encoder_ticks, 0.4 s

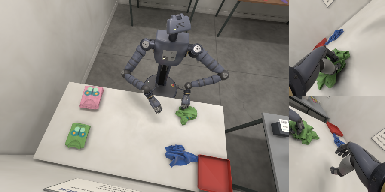R joints 49 32 -50 104 52 -56 7, 582 -34 151, 21 23 -95, 65 70 31, 51, tips 15 14 124, 21 80 125, 4 80 125, -13 81 122, -28 82 109. L joints 65 60 -103 127 -4 -66 98, 491 209 45, 34 0 -94, -94 1 -34, 2, tips 16 -42 122, 21 -58 125, 4 -59 125, -13 -54 121, -28 -56 109. Torso joints 665. Base. Camera 1002 -98 1298, -41 -6 -91, -16 99 1
2605,2413,1484,3227,2645,1414,2130,51,15,14,124,21,80,125,4,80,125,-13,81,122,-28,82,109,2787,2729,872,3495,2005,1292,3159,2,16,-42,122,21,-58,125,4,-59,125,-13,-54,121,-28,-56,109,665,0,0,2048

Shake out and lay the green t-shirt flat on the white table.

2605,2413,1484,3228,2645,1414,2130,52,15,14,124,21,80,125,4,80,125,-13,81,122,-28,82,109,2837,2737,877,3541,2054,1258,3135,0,16,-50,119,20,-51,123,4,-57,124,-13,-55,121,-28,-56,109,665,0,0,2048
